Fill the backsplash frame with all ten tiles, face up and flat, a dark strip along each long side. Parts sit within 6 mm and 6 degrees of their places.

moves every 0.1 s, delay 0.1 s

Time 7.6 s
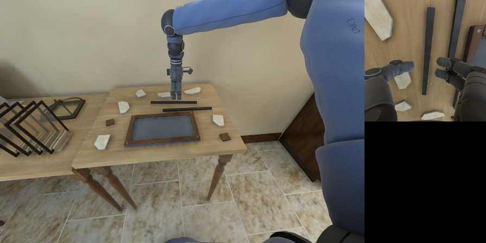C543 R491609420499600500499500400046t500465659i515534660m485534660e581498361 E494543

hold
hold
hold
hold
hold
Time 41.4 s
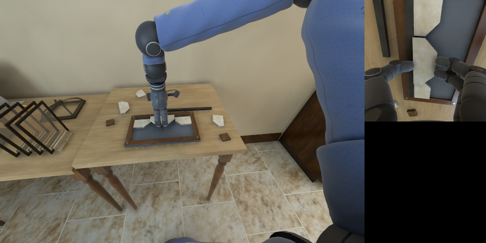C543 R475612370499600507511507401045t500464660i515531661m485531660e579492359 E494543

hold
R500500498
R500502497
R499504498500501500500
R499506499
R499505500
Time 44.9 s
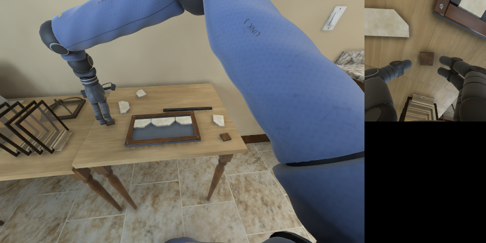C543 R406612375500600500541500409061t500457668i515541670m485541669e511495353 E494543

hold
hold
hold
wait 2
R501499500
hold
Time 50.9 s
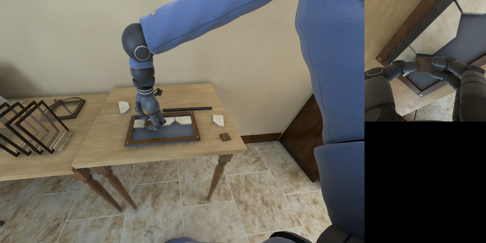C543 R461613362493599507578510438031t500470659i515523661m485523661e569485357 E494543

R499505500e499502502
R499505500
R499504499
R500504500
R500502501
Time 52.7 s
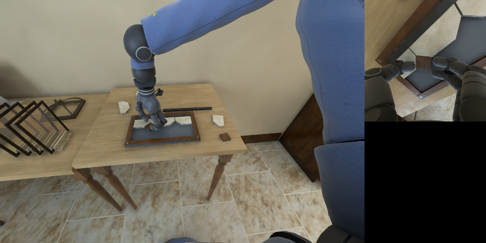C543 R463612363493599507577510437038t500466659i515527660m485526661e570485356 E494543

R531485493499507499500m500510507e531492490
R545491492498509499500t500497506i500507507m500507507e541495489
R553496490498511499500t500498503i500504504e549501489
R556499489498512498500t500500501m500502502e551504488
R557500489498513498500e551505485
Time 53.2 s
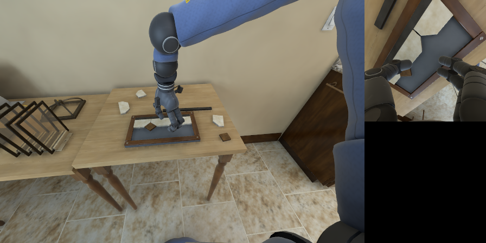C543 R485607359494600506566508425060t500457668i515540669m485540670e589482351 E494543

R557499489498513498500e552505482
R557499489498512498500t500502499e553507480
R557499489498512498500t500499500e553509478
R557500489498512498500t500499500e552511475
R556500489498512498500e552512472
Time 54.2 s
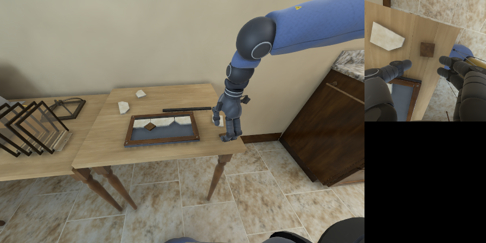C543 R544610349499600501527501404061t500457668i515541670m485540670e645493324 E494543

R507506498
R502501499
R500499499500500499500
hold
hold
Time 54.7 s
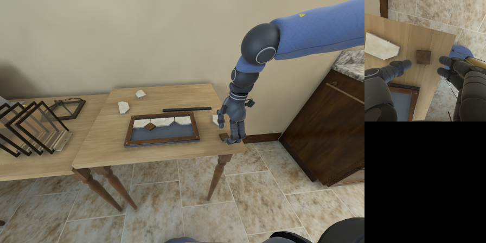C543 R548612348500600500525500403061t500457668i515541670m485540670e649496323 E494543

R500505500t500504495i500495493m500495493
R502511501t500505493
R503512502500499500500i500496492m500496492
R502511501t500502496i500496495m500496495
R501509500t500501498i500496497m500496497
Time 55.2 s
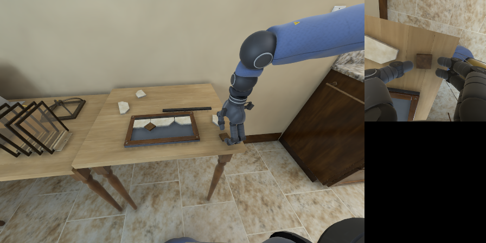C543 R549617349500600500525500403050t500462661i515535662m485535662e649498324 E494543

R500506499t500501498i500495499m500496499
R499504499t500502498i500495500m500495500
R499503499t500503499i500495500m500495500
R499501499t500504500i500495500m500495500
R499500499t500504500i500495500m500495500
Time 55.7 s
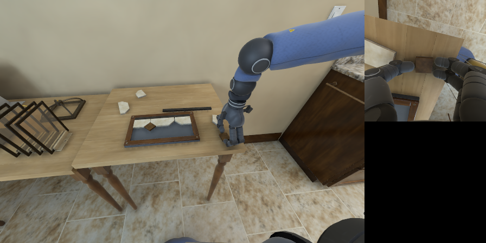C543 R549621349500600500526500403041t500465658i515528660m485528660e649501325 E494543

Ri500495500m500495500
Rt500506500i500495500m500495500
R499498499t500501500i500500501m500499500
Rt500503499i500499499m500499499
R499498499t500503498i500498498m500498498
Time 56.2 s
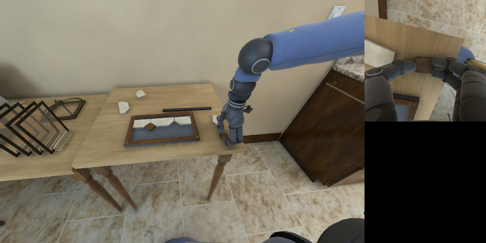C543 R549621349500600500526500403034t500468659i515525661m485524661e649501326 E494543

Rt500505498i500496498m500496498
R499498499t500504499m500497499
Ri500497500
Rt500504499
Rt500505498i500496499m500496499
Rt500506498i500495499m500495499
hold
R499497499t500507497
R496489500500499500500e499493496
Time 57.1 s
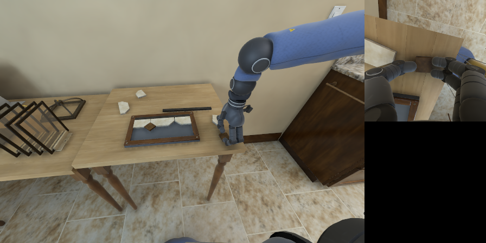C543 R549620349500600500526500403031t500469659i515523660m485523660e649501326 E494543

R491481501500497500500t500508497i500494498m500494498
R480476504501494500500
R469476508502491500500
R457482512502487500500e465481520
R448488514502484501500e458483524
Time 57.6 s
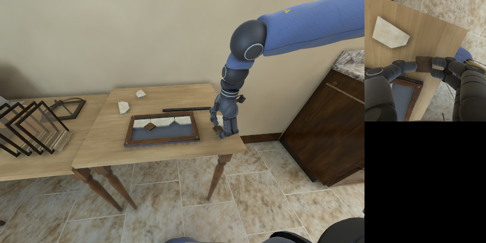C543 R538610352500600502537502407031t500470659i515524661m485524661e642493328 E494543

R444493514503483502500e456489526
R444497514503482502500e456494526
R444499514503482502500e457497525
R446500514503483503500e459499521
R451502512503485503500
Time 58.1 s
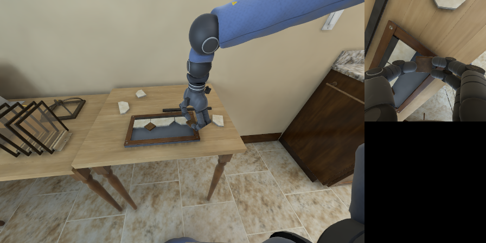C543 R508608360497600505565506424031t500470659i515523661m485523661e615485342 E494543

R459506510502487502500
R471509507501491502500
R483510504501495502500
R493506501
hold
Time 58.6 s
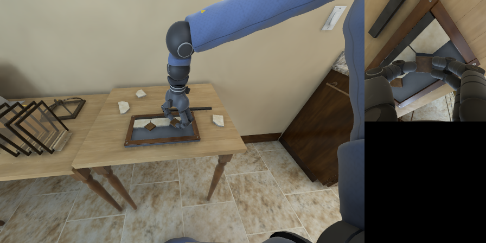C543 R491613365493600506578509438031t500470659i515523661m485523661e599487350 E494543

hold
hold
hold
R500500501
R500502501501500500500
R500504500
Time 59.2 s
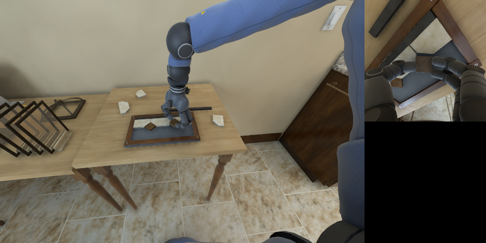C543 R491613365493600507577510437031t500470659i515523661m485523661e599488351 E494543

R499505499
R499505499
R499504500
R499502500
R499500500e502500500
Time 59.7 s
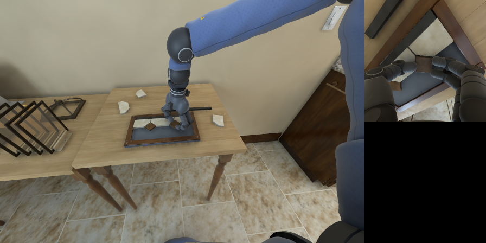C543 R491616366493599507577510438031t500470659i515523661m485523661e599490352 E494543

hold
hold
hold
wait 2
R500501500t500504499i500497499m500497499
Rt500499500i500499500m500499500
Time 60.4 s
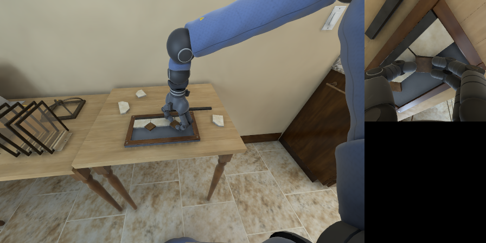C543 R491616366493599507577510437031t500470659i515523660m485523661e599489352 E494543

R499497499t500498500i500502500m500502500
R500492499t500497499i500504500m500504500
R502485500500499500500t500495499i500508500m500508500
R506479500500497500500t500492504i500515507m500515506
R517480502499495500500t500488514i500519517m500519516
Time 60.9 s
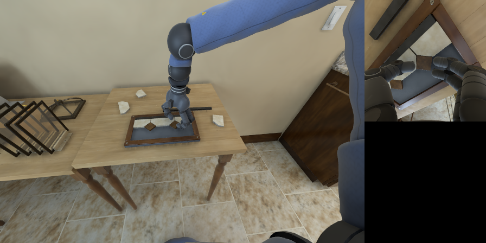C543 R492612366493599507578510438040t500466659i515528660m485528661e600488351 E494543

R528485505499492499500t500489516e528495485
R540492509499489498500t500493512i500507510e534498483
R547496510498487497500i500502503m500502504e539502482
R550499510498486497500t500499502e538506482
R550499510499485497500e536506482
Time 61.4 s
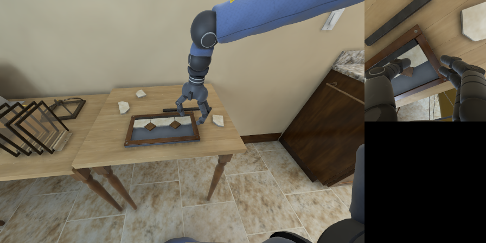C543 R513607371494600503589507455070t500453677i515546677m485546677e616486342 E494543

R550499510499485497500e533505482
R549500509499486497500e530504481
R543503508500488497500
R536506507500490497500
R525508505500493497500
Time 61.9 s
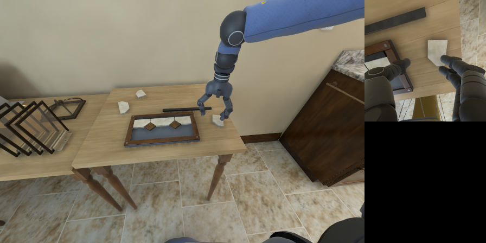C543 R539608376498600501598503479071t500453676i515546677m485546678e634488331 E494543

R515510503500496498500
R506506501
hold
hold
hold
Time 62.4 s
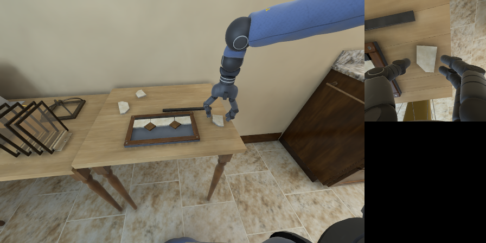C543 R545612378500600500599500485071t500453676i515546677m485546678e638491330 E494543

hold
R500507500500499499500t500505493i500495493m500495493
R501515501
R501515501t500504493i500496493m500496493e501508505
R501511500t500504493i500497493m500497493e501506503
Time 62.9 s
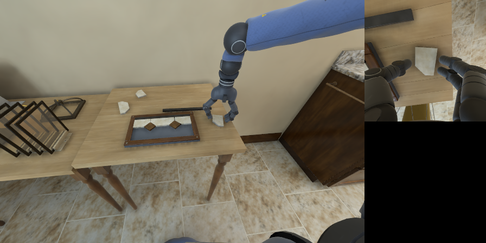C543 R546616378501600500599499485061t500457671i515541671m485541672e637493332 E494543

R500507499t500503493i500496492m500496492
R499504499i500496493m500496493
R499502499t500501496i500496494m500496493
Rt500502498i500496497m500496496
Rt500502497i500496498m500496497
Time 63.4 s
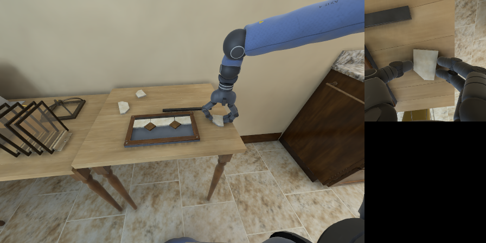C543 R546620379500600500599500485051t500462662i515535661m485535662e637495333 E494543

Rt500503497i500496499m500496499
Rt500503498i500494500m500495500
R499498499t500504499m500495500
Rt500500501i500499500m500499500
R499498499t500503500i500499499m500499499
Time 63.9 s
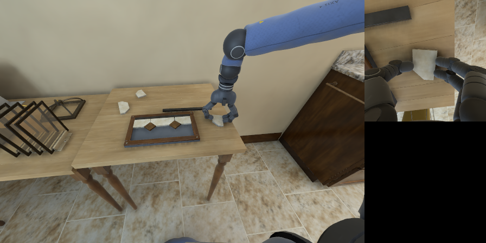C543 R546619379500600500599500485045t500463660i515530661m485531661e637495333 E494543

Rt500506499i500497498m500497498
R499498499t500507498i500496498m500496498
Ri500495498m500495498
Rt500507497i500494498m500494498
Rt500507496
hold
R499496499
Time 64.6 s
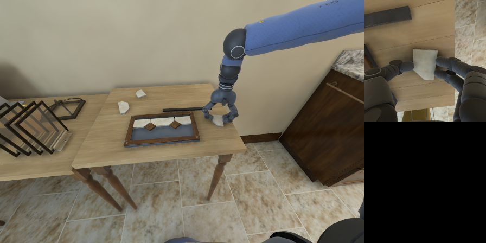C543 R546619379500600500599500485045t500464660i515531661m485531660e637494333 E494543

R496488498500502500500
R492480496500507500500
R481476491501516501500
R470477487501524501500
R463483484500530501500
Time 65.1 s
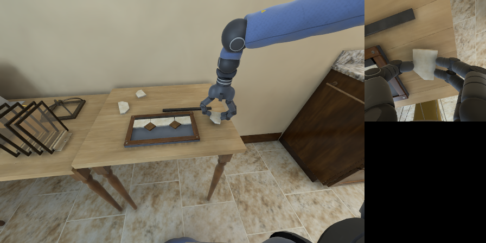C543 R540611376499600501595501468045t500464660i515531661m485531660e636492332 E494543

R460490482500533502500
R460495482501534502500
R461497481502534502500
R460498481502534501500
R460500482501533501500e467497518
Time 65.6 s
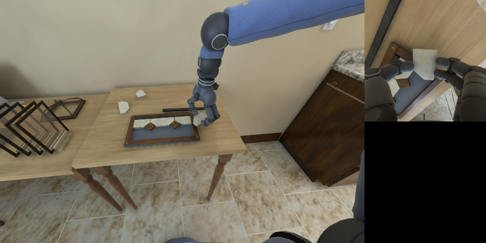C543 R519608366498600505557505418045t500464660i515531661m485531660e624489339 E494543

R460504482501532501500e465498518
R468507485502527501500e470502516
R479510490501518501500e480505513
R489507494500509501500
hold
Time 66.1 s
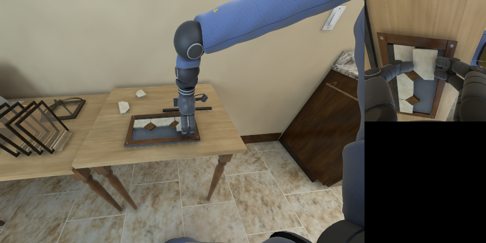C543 R503612359500600508513508401045t500464660i515531661m485531660e606488349 E494543

hold
R499498499
hold
R499499499
hold
hold
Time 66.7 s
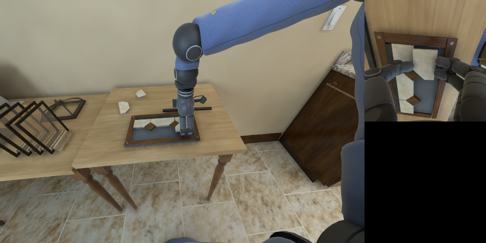C543 R502612359499600508512508401045t500464660i515531661m485531660e604488349 E494543

R499499499500501500500
R499500499499501499500
R500502500498501499500
R500504500
R500505499
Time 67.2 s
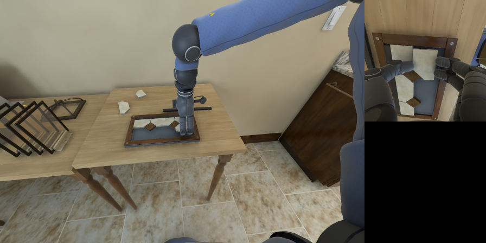C543 R502614359500600506510506401045t500464660i515531661m485531660e604489350 E494543

R499505499
R500504501
R501502502
R501500502
hold
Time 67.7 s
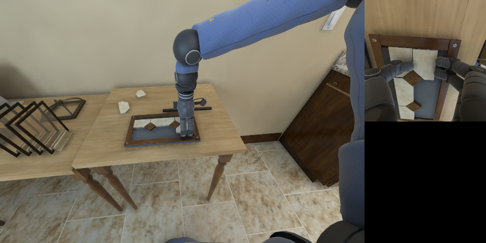C543 R503616360500600506510506401045t500464660i515531661m485531660e604491351 E494543

R500498500
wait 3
R500499499t500504499i500497499m500497499
Rt500499500i500499500m500499500
R500496499t500499501i500502500m500502500
R499491500t500497505i500503500m500503500
R497484502500498500500t500495508i500507504m500507505
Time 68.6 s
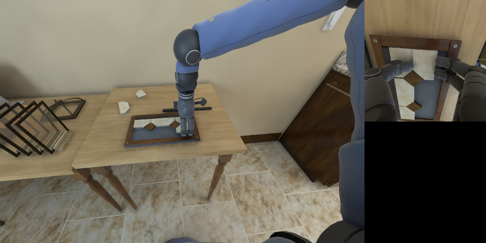C543 R503616360500600506510506401045t500463660i515531661m485531661e605491351 E494543

R493480506500495499500t500490515i500511515m500510515
R484481515500488499500t500493512i500509514e489489498
R475486526500480500500e481492502
R466492537499473500500t500498503i500504505m500504505e471497509
R459497545499468500500t500498501i500503503e462501513
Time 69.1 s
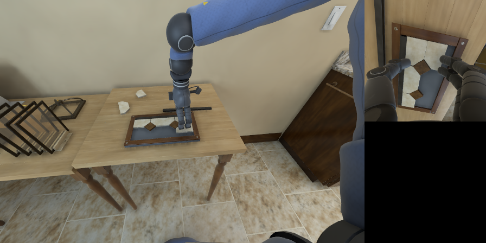C543 R497607368500600505528505404067t500454676i515543675m485543675e599486350 E494543

R457499548500466500500e457501513
R458499548500465500500t500500499e454501511
R457498548501465500500e450500509
R457499547501466500500e447501508
R457499547501466500500e443502506
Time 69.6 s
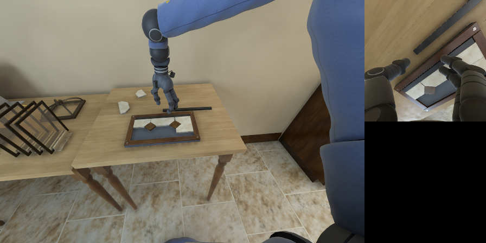C543 R474607394498600501581502441072t500452677i515547678m485546678e573485356 E494543

R457500548501465500500e439503503
R457500549501465500500e435506500
R457499548501466500500e432509498
R458499546502466500500e430512495
R461499544502468500500
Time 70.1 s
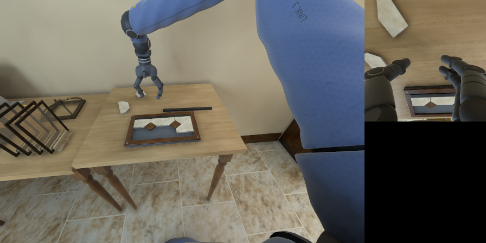C543 R450607421499600499600501504072t500452676i515546678m485546678e538487356 E494543

R464501540502471500500e437530498
R468506536502474500500e444542502
R477510526502481500500e457542504
R485511516502488500500e471536504
R493507507501494500500
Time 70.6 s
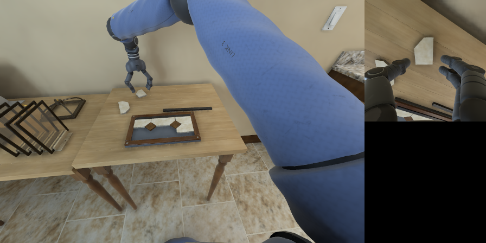C543 R432609441500600499585500553072t500452676i515546678m485546678e506502355 E494543

hold
hold
hold
hold
hold
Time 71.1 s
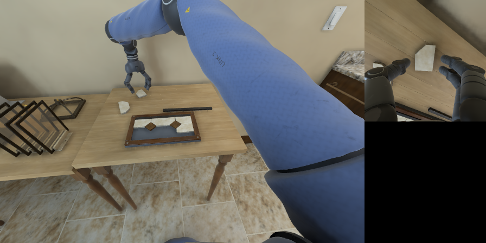C543 R430611443500600500582500558072t500452676i515546678m485546678e503506355 E494543

hold
hold
R501499499
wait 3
R500507498t500505493i500495493m500495493
R500515497
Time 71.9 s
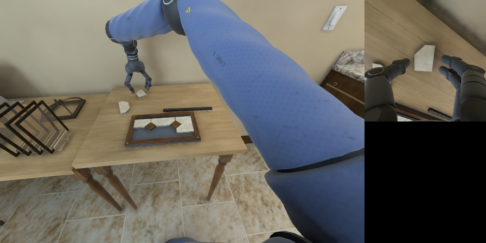C543 R431611444500600500582500558072t500452676i515546678m485546678e503506355 E494543

R500517498t500504493i500495493m500496493
R500513498t500504493i500496493m500496493
R500508498t500504493i500496492m500496492
R500504499501500500500i500496493m500496493
Rt500502497i500496494m500496494
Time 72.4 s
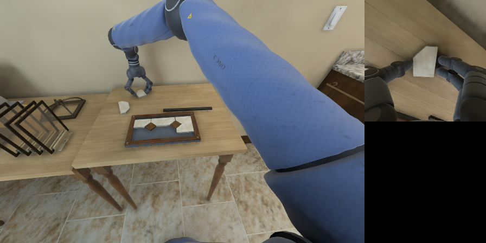C543 R431619443500600500582500558055t500460666i515538667m485538667e504510357 E494543

R501500498t500501497i500496496m500496496
Rt500502497i500496497m500496497
R500499499t500502497i500496499m500496499
Rt500498504i500495500m500495500
R500498499i500499500m500499500
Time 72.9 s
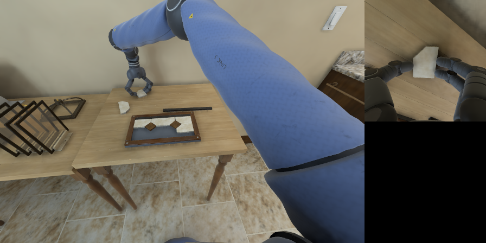C543 R431620443500600500582500558047t500463660i515532660m485532660e505510357 E494543

Rt500503500i500499499m500499499
Rt500506497
R500498499t500506496i500497499m500497499
Rt500504497
hold
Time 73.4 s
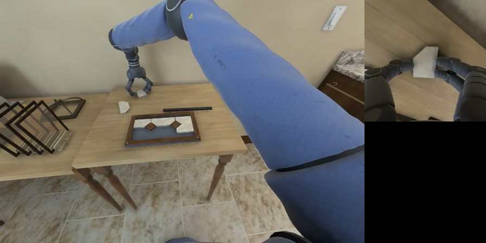C543 R431620443500600500582500558045t500464661i515531660m485532660e505510357 E494543

Rm500496499
Ri500496499
hold
Rt500505498i500495498m500495498
hold
R499498498
Rt500506498i500494498m500494498
hold
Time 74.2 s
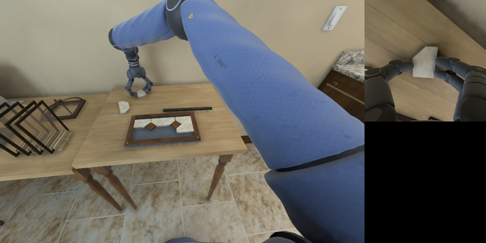C543 R431619443500600500582500558045t500463660i515530660m485530660e505510357 E494543

R500498499
hold
hold
R501489495500502500500
R502479490500506500500
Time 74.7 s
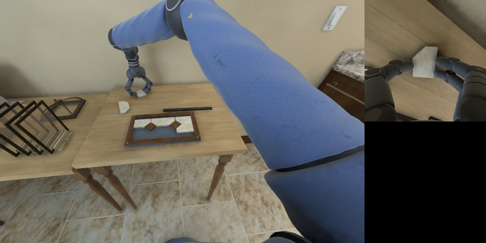C543 R430619443500600500582500557045t500463661i515530660m485530660e504510357 E494543

R505474478500513501500
R508477465499521501500
R512483454499530501500
R512491447499535501500
R512494445499535501500e550504514
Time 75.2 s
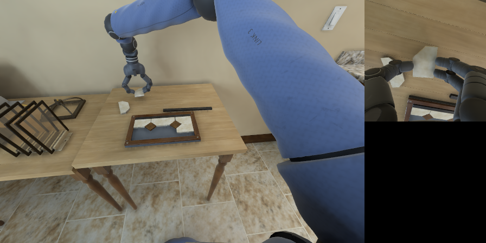C543 R435609426498600501598501521045t500463661i515530660m485530660e521499359 E494543

R512497445499535501500e545512514
R512499446499535501500e539512511
R511500447499534501500i500494497m500494497e532512509
R511500448499534501500e527510507
R511500447499534501500e523509505
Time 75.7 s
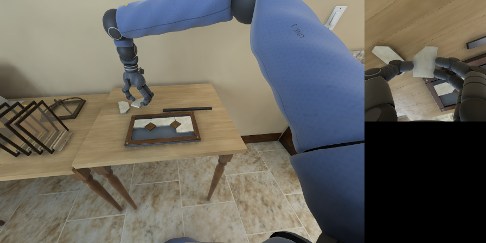C543 R441607397496600504590505456045t500463661i515530660m485530660e547501364 E494543

R511500448499533500500e518508504
R510500449499532500500e512509504
R509500450499532500500e509502501
R509501451499531500500e504491496
R509503453500530500500e499475489
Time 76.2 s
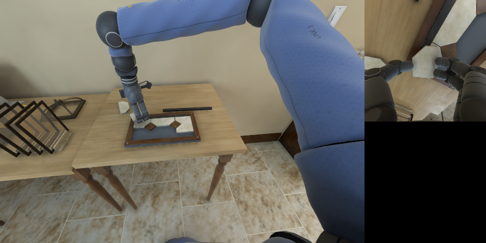C543 R447608369497600507547507412045t500462661i515529659m485530659e557503366 E494543

R508506457500527500500e494465484
R506508468499519500500e492471486
R504510480499512499500e492482491
R501507491499506500500e496493496
R500502498499502500500
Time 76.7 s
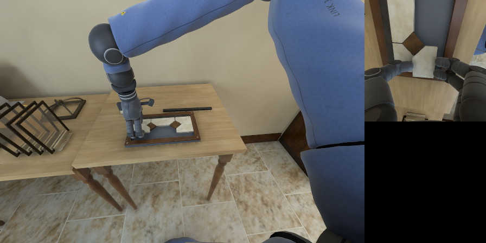C543 R452612353500600509511509401045t500462661i515529659m485530659e554488359 E494543

hold
hold
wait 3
R499499499
R498499499
hold
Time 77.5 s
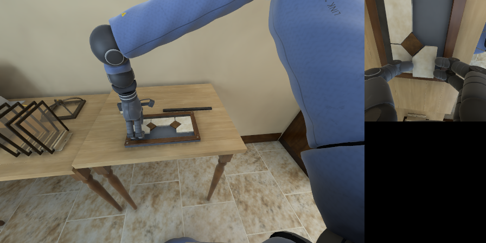C543 R451612353500600508511508401045t500462661i515529659m485530659e554488359 E494543

hold
hold
R499502497502500500500
R499505496504500500500
R499506497
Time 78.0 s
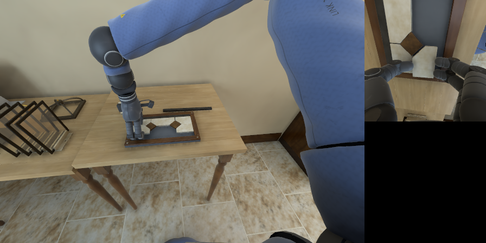C543 R451613353499600510511510401045t500462661i515529659m485530659e553488359 E494543

R499506499501500500500
R499506501
R498504501
R497502502
R497500503
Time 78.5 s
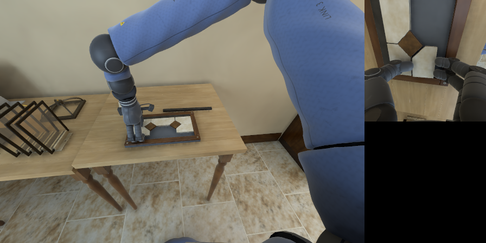C543 R451617353499599511510511401045t500462661i515529659m485530659e551490359 E494543

R498499502
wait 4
R498500499t500504499i500497499m500497499
Rt500500501i500499500m500499500
R498497500t500499501i500502500m500502500
R498492500t500496505i500503500m500503500
